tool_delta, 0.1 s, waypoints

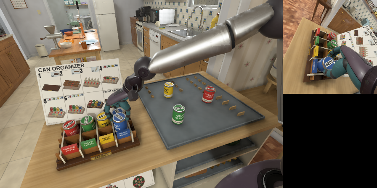R -110 395 414, 0 100 -1, -99 0 11, 47, tips 15 15 124, 24 77 125, 6 78 125, -10 43 56, -22 42 51. Base. Camera 528, -3 57 82, 100 5 0

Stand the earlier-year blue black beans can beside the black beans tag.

R500500530500499501486t501515498i499492499m500493498r500500500l500500500 B500500500
